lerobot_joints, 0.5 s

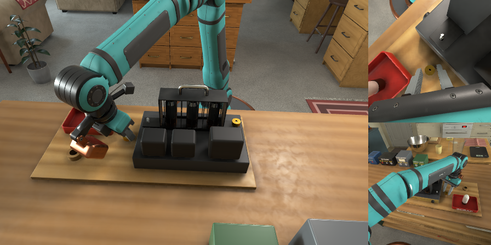R joints 21 14 91 0 98 0, 660 -225 41, -37 14 -92, 36 93 0, 35. Base. Camera 1117 36 547, -72 -14 -68, -21 98 2
{"j1.pos": 20.7, "j2.pos": 13.5, "j3.pos": 91.4, "j4.pos": 0.2, "j5.pos": 97.9, "j6.pos": 0.1, "grip.pos": 31, "forward.pos": 0.0, "left.pos": 0.0, "turn_left.pos": 0.0}

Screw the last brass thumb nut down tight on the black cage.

{"j1.pos": 20.7, "j2.pos": 13.6, "j3.pos": 92.5, "j4.pos": 0.3, "j5.pos": 96.6, "j6.pos": 0.1, "grip.pos": 31, "forward.pos": 0.0, "left.pos": 0.0, "turn_left.pos": 0.0}
